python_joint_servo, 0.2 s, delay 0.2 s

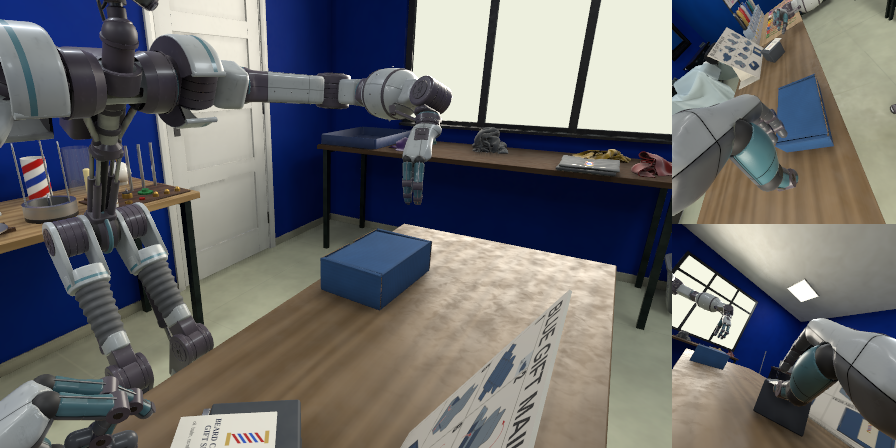R joints 52 45 -17 70 145 -76 -84, 738 -342 101, 17 85 -49, 26 44 86, 8, tips 22 38 153, 23 78 155, 9 54 93. L joints 93 81 -67 102 110 -68 -50, 620 466 181, -3 9 -100, -41 91 9, 62, tips 21 -17 153, 30 -99 155, 6 -99 154. Torso joints 440. Base. Camera 1141 -483 461, -60 73 -33, 77 64 1
right.servo_j([0.910, 0.780, -0.298, 1.218, 2.528, -1.318, -1.471])
right.gripper.move(0.008)
right.move_thumb(0.022, 0.038, 0.153)
right.move_index(0.023, 0.078, 0.155)
right.move_middle(0.009, 0.054, 0.093)
left.servo_j([1.629, 1.422, -1.165, 1.786, 1.923, -1.196, -0.877])
left.gripper.move(0.062)
left.move_thumb(0.021, -0.017, 0.153)
left.move_index(0.030, -0.099, 0.155)
left.move_middle(0.006, -0.099, 0.154)
torso.move(0.440)
base.move(0.000, 0.000, 0.000)

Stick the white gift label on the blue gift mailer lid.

right.servo_j([0.926, 0.760, -0.307, 1.191, 2.509, -1.325, -1.489])
right.move_thumb(0.022, 0.037, 0.153)
right.move_index(0.024, 0.078, 0.154)
left.servo_j([1.629, 1.420, -1.165, 1.784, 1.923, -1.196, -0.878])
left.move_middle(0.006, -0.100, 0.154)
